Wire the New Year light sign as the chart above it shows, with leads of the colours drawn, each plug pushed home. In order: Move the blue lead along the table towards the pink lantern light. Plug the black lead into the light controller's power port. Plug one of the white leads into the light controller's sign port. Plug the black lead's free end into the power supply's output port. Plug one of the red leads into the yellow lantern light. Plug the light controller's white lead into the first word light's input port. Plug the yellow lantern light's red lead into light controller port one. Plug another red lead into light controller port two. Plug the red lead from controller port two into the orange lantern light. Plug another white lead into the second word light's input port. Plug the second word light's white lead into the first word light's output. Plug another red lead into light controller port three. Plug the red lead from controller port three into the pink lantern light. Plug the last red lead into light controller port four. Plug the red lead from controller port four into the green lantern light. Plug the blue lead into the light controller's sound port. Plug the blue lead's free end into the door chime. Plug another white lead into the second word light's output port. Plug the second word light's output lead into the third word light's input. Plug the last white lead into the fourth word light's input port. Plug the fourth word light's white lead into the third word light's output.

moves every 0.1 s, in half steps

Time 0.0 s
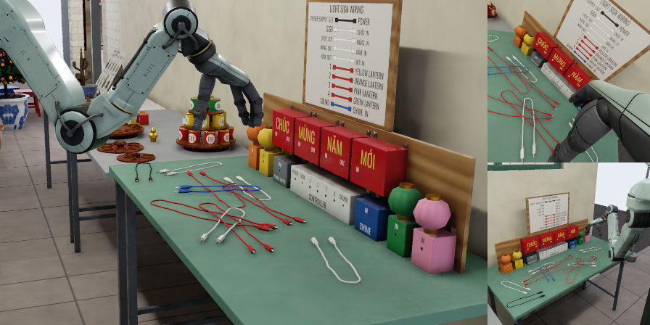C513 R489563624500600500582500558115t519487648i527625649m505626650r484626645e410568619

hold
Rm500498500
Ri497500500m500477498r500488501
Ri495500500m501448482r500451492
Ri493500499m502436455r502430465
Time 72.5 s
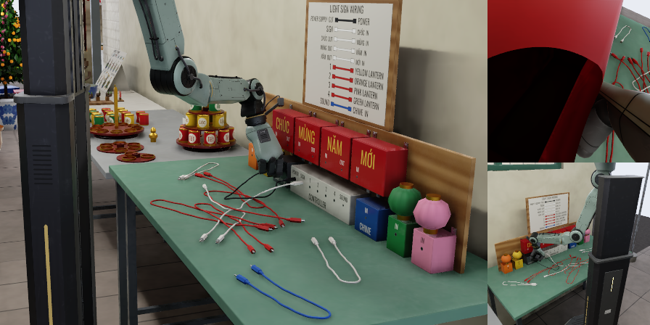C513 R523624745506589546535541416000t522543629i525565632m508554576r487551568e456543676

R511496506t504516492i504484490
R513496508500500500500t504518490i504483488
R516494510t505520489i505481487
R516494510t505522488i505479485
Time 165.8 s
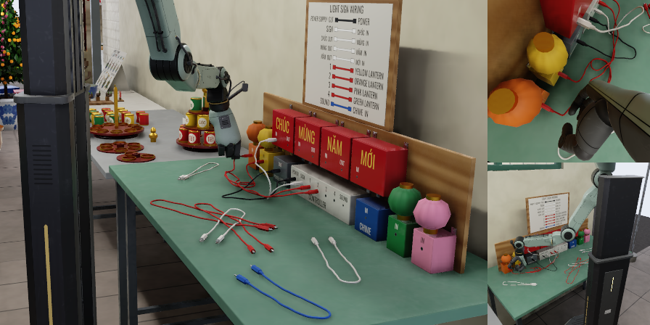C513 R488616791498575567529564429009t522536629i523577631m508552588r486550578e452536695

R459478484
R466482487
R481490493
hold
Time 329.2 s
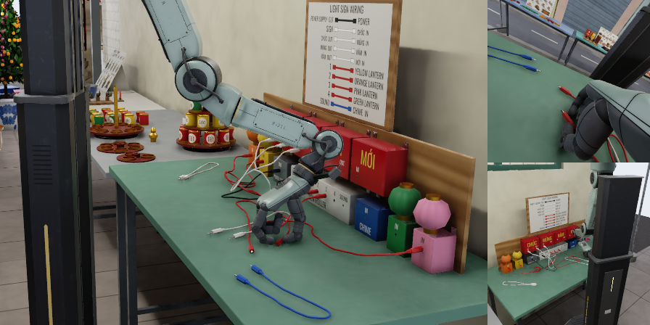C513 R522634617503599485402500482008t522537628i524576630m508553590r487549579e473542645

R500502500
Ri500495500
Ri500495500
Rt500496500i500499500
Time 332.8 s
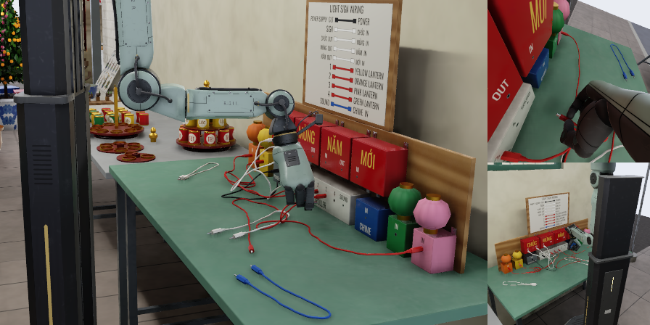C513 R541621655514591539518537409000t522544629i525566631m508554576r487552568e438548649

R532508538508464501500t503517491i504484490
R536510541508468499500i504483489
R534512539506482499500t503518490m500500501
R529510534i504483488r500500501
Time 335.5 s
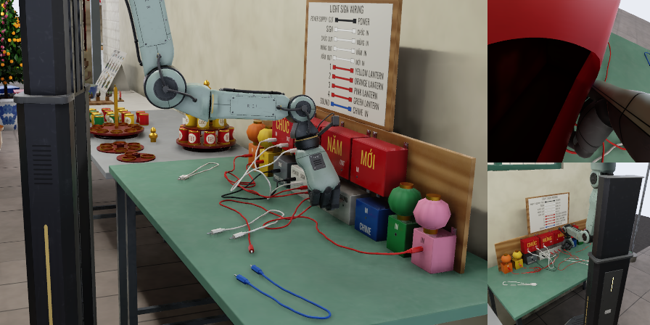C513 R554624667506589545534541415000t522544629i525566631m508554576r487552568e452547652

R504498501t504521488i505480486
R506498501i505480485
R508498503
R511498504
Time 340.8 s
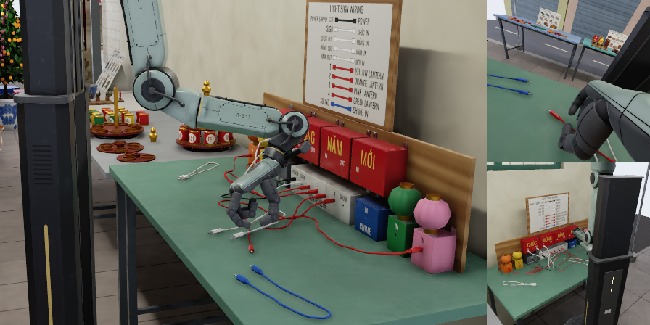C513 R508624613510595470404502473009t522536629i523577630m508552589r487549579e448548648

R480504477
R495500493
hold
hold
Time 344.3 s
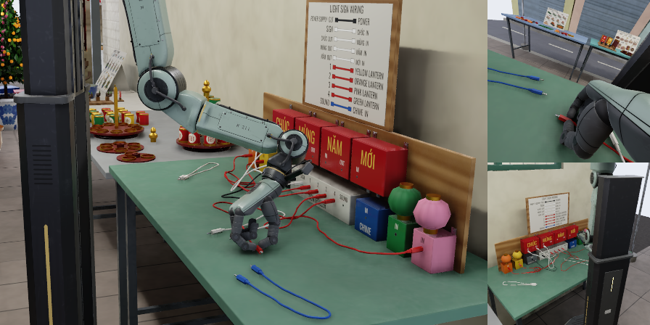C513 R510633601513595472407502464000t522542628i525566630m508552586r487549576e451547646

R537482462505464491500t501505499i501496499r500500499
R538484468505464491500t501505498i501495498m500500498
R536486472505462493500t501506497i501494497r500501498
R537488474505462493500t501507497i501493497
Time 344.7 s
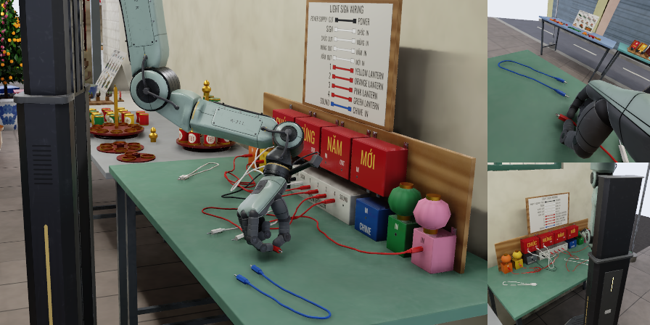C513 R519629594525595482420509440000t523543628i525566631m508552584r487549575e447548646

R539490476507462493500
R538492480507464495500t501508497i501492496m500500499
R536492485505464495500t501509496i502491495r500500499
R538492486507462495500
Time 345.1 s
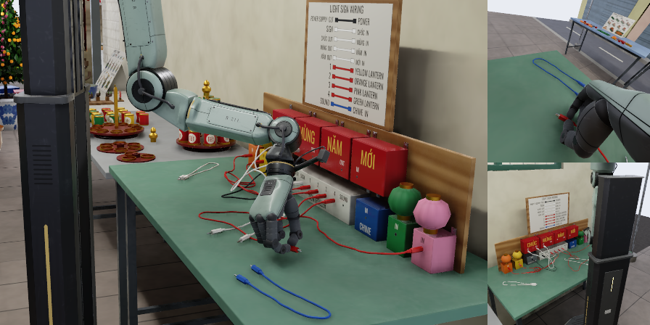C513 R527627590531595495440516421000t523543629i525566631m508552583r487550574e445548646

R537494489508462497500t501510495i502490494m500501499
R539492490508464497500
R539492492508464497500t501511495i501489494m500500499r500500499
R542492494508464497500
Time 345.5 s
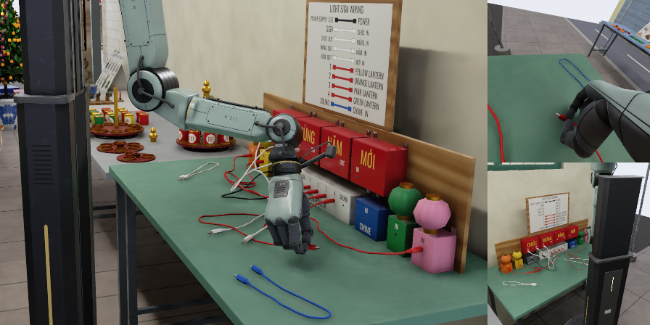C513 R536626588532594511465522409000t523543628i525566631m508553582r487550573e447548645

R542494498508464499500t502512494i502488493m500500499
R541494502510464499500
R541494504510464499500t502514493i502487492m500500499r500501499
R543492506508462501500
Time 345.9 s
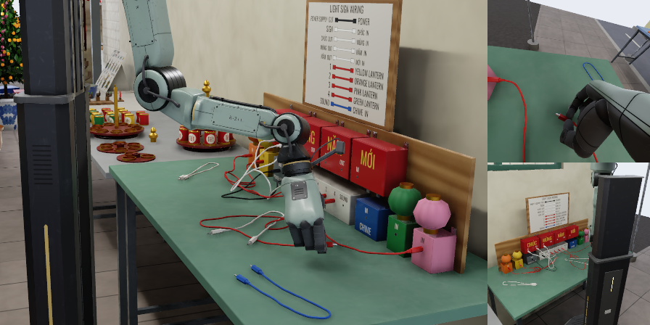C513 R545625589528593526492529405000t523544629i528566632m508553581r487550572e452547641

R544492510508462501500t502514492i500486490m500500499
R546494513508464501500t503516491i495487491m500500499r500500499
R551496515508464503500
R555498516509464505500
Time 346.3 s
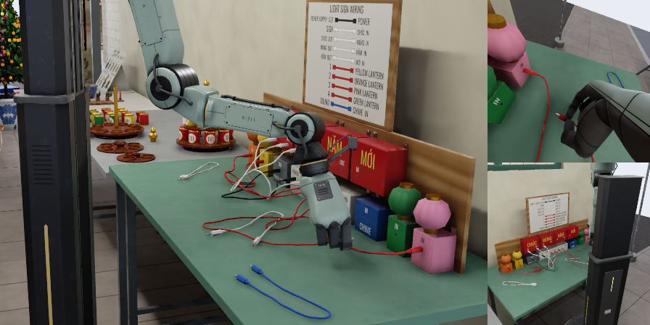C513 R555624593517591538518535408000t521544629i526565632m508553580r487550571e460545637

R563498519507468503500t505517490i502484489m500501498r500500499
R568502524506474501500
R560502524504486501500
R547502519500496500500t505519490i503483488r500501499
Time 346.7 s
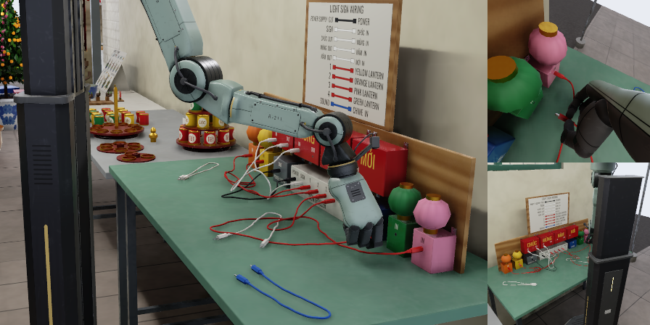C513 R568624598507589544534540415000t522544629i526565632m508554578r487550570e474540632

R526502512
R507500503t505519489m500500499r500501499
Rt505518490m500500498r500500498
Rt505514493i503487492m500501497r500501497
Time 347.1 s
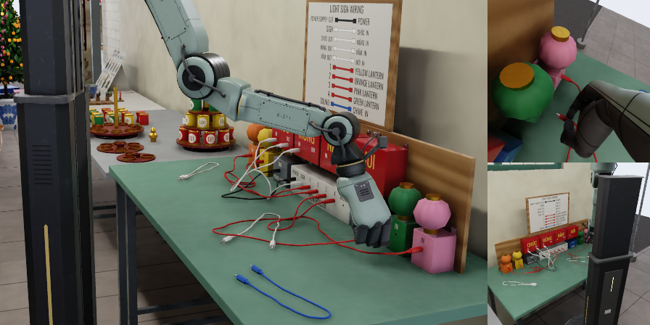C513 R572624599507590544535539415000t522544629i525565632m509554577r487552569e477538631

Rt504510495i502491494
hold
hold
R515500506
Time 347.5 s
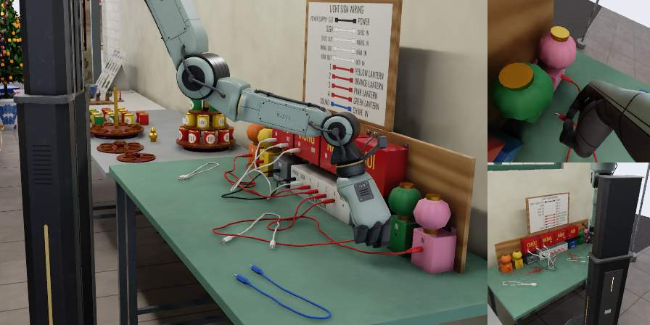C513 R572624599507590544535539415000t523543629i525565631m509555575r487552566e477539631

R530500514
R534500513t502512494i502490494r500499501
R528502512t502511494
R519498507
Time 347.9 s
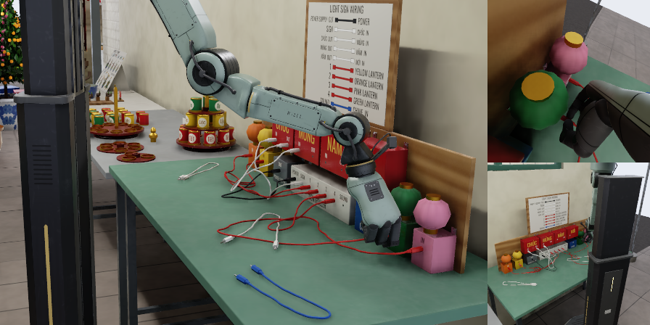C513 R578625602507590544535539415000t523543629i525565631m509555575r487552567e483535631

R509498507t502511495
R508498503
R508498503
R508498503
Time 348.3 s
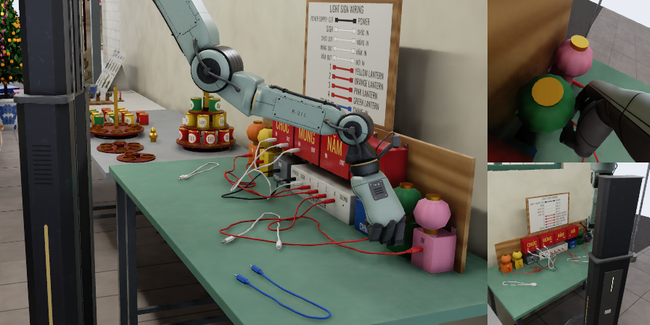C513 R580624602507590544535539415000t523543629i525565631m509555575r487551567e485534631

R511500504t503513493i502488493m500499501
R513498504t504515492i503486491
R513496504t504517491i503485490
R515496506t504519489i504483488
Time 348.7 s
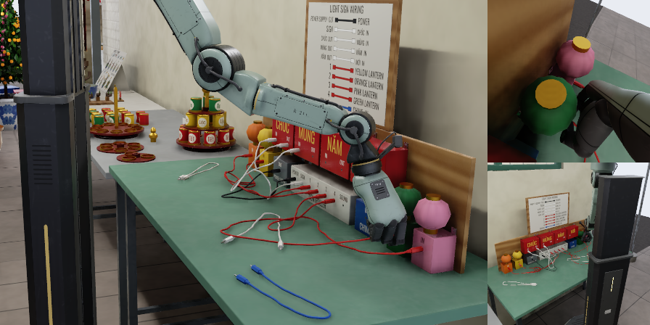C513 R581624603507590544534539415000t523544629i525566631m509554576r487551567e486534631

R517496506t505521488i504481487
R519498507t505522487i504480485
R520500509i505480486
R517496506
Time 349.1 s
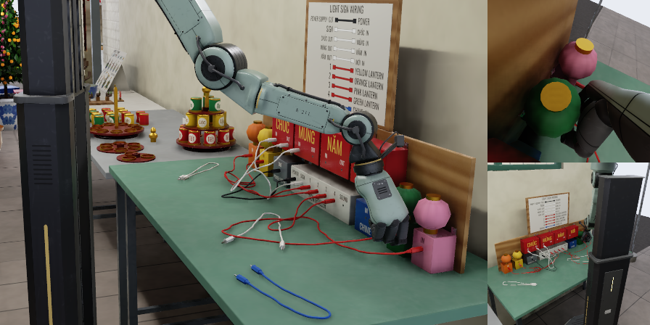C513 R582624603507590544534539415000t522544629i525566631m509554576r487551567e488533630

R513492504t504521487
R513494504
R513498504
hold
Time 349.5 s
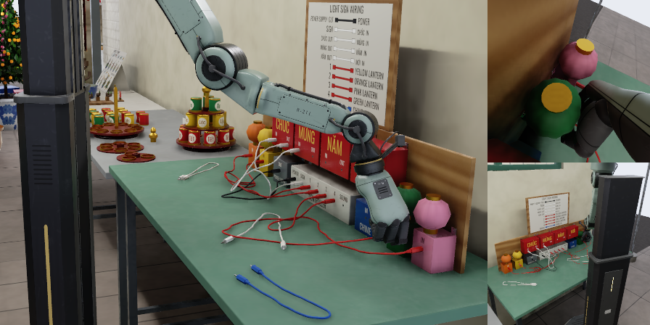C513 R582624603507590544534539415000t521544629i525566632m509554576r487551567e488533630

hold
R507498503500498500500
R500500502
R496500499
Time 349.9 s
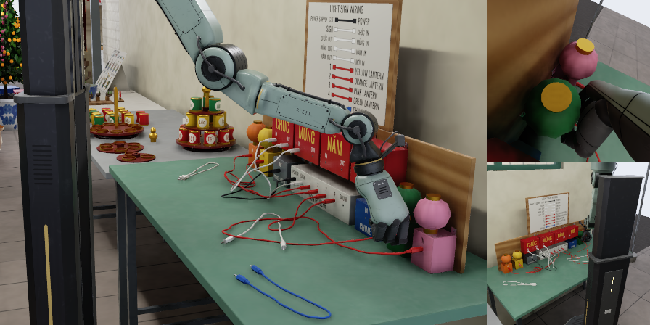C513 R582624603507589544535539415000t522544629i525566632m509554576r487551567e487533630

R492502497
R492502499t503519489i504481487m500500499
Rt502516491i504484489
R493502497t502518490i504482488
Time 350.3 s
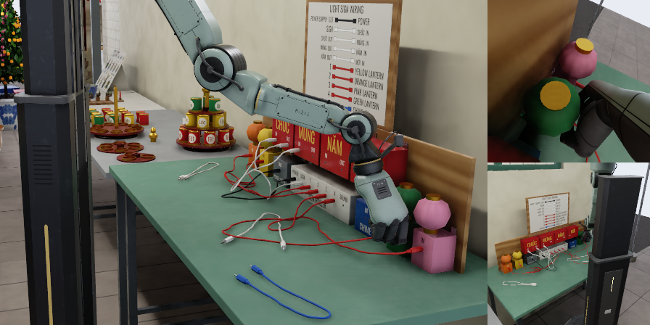C513 R582624603507589544535539415000t523544629i525566632m509554575r487551567e487534631

Rt502520488i504480486
Rt503521487i505480485
hold
R494500499t502521487
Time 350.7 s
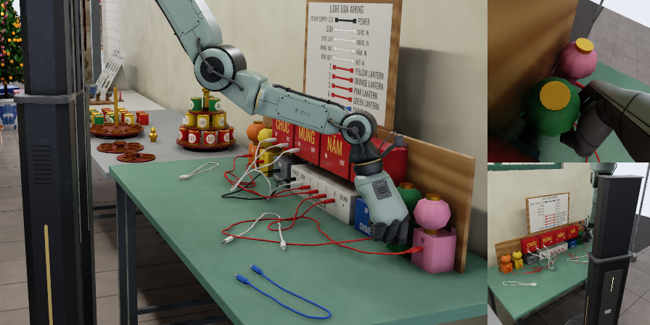C513 R582624603507590544535539415000t523544629i525565632m509554575r487551567e487533630

Rt501511494i502489493
R494502499t501500500i501500500
Rt500499500
R496502499i500501500
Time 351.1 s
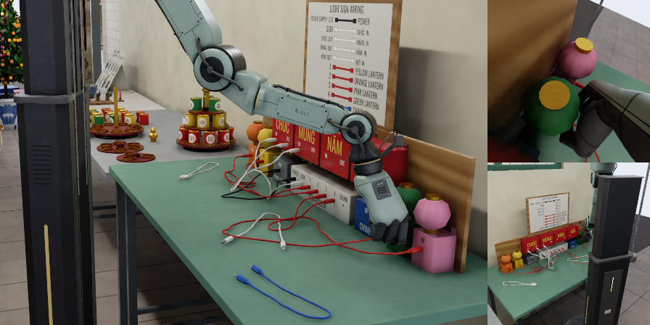C513 R581624603506590544535539415000t524543629i525566632m509554575r487551567e486534630

Rt500499500i500501500
Rt500499500i500502500
Rt499495500i499506500m500500501r500500501
Rt499490500i499510499m500499506r500498506
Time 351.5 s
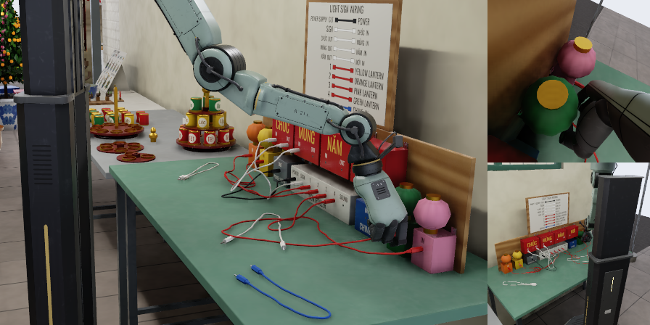C513 R581624603506590544535539415001t523541629i525569632m509554575r487551567e486534630

Rm500499510r500497508
Rt499497499i499504499m499499510r500497508
Rt499502500m499500507r500499506
Rt500503500m500500504r500500504
